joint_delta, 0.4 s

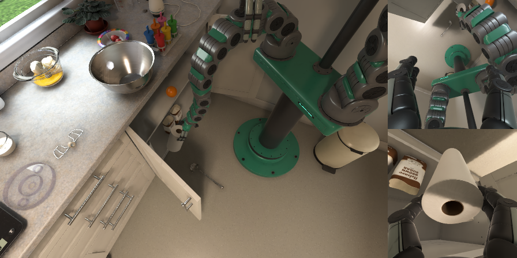R joints 10 30 -12 23 28 -12 -87, 658 -240 232, 50 -15 -85, 28 96 0, 89, tips 0 -55 146, 12 51 147, -12 52 147. L joints -31 4 -2 15 3 36 99, 434 -49 1048, 0 0 -100, -40 -92 0, 126, tips 0 75 145, 12 -74 147, -12 -74 147. Camera 804 401 1395, -19 -46 -87, -90 43 -4

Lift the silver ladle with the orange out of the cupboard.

R513504457499426501483485t500516500i500487501m500489500
